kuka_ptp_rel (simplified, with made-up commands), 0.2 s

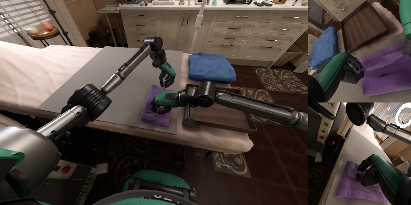R joints 75 44 -82 119 72 -40 -2, 409 51 853, 5 22 -97, 25 94 23, 4, tips 15 41 122, 20 59 125, 4 61 125, -13 57 123, -28 56 109. L joints 69 11 -43 63 60 -91 -46, 593 46 852, -5 24 -97, -15 96 25, 5, tips 16 -38 124, 21 -59 125, 4 -58 124, -13 -54 122, -28 -56 109. Torso joints 207. Base. Head 10 42. Camera 154 14 1249, 61 13 -78, 17 -98 -3

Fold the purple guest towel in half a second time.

R: PTP_REL {A1 -1.02, A2 1.20, A3 -0.32, A4 0.12, A5 0.04, A6 1.62, A7 -1.50}
R: GRIP(0.0)
L: PTP_REL {A1 0.18, A2 -0.85, A3 -1.20, A4 -0.99, A5 -0.64, A6 0.65, A7 0.32}
L: GRIP(0.0)
